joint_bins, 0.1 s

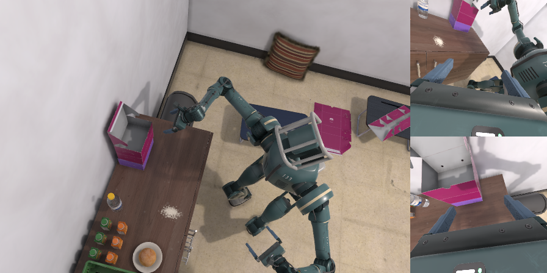R joints 131 81 -108 111 64 -95 -113, 453 -501 1100, 47 -47 -74, -71 -71 0, 110. L joints 32 58 -4 109 -48 84 -27, 386 215 1092, 0 -95 -31, -94 -11 32, 110. Torso joints 336. Camera 847 225 2602, -31 -33 -89, -85 52 9

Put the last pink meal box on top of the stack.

done
